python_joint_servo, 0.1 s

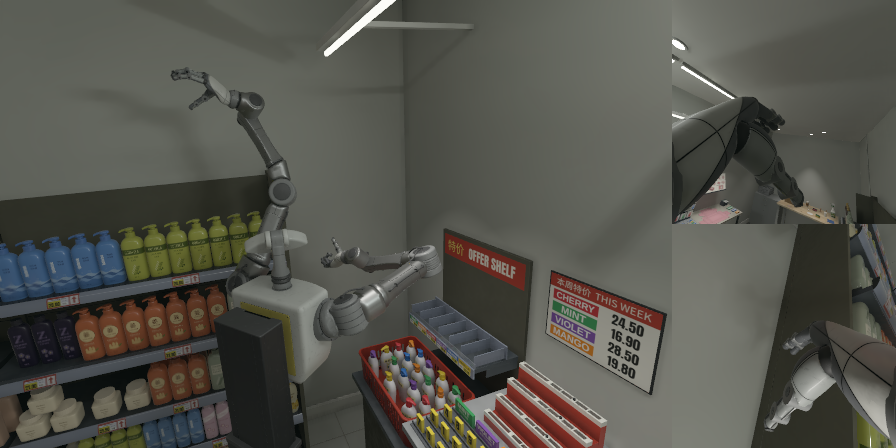R joints 95 43 -91 104 -36 -5 -25, 601 181 1309, 46 81 37, -15 48 -86, 104, tips 9 -10 133, 26 112 135, 7 113 135, -11 43 72. L joints 151 15 62 58 143 -56 70, 60 359 2042, -63 76 -17, 57 29 -77, 104, tips 9 10 133, 25 -112 135, 6 -113 135, -11 -113 131. Torso joints 800. Base. Camera -729 -760 1855, 81 54 -25, 54 -84 -7
right.servo_j([1.654, 0.756, -1.586, 1.819, -0.628, -0.092, -0.431])
right.gripper.move(0.104)
right.move_thumb(0.009, -0.010, 0.133)
right.move_index(0.026, 0.112, 0.135)
right.move_middle(0.007, 0.113, 0.135)
right.move_ring(-0.011, 0.043, 0.072)
left.servo_j([2.628, 0.258, 1.083, 1.020, 2.504, -0.984, 1.226])
left.gripper.move(0.104)
left.move_thumb(0.009, 0.010, 0.133)
left.move_index(0.025, -0.112, 0.135)
left.move_middle(0.006, -0.113, 0.135)
left.move_ring(-0.011, -0.113, 0.131)
torso.move(0.800)
base.move(0.000, 0.000, 0.000)

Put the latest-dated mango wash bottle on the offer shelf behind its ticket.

right.servo_j([1.663, 0.797, -1.673, 1.817, -0.967, 0.188, -0.784])
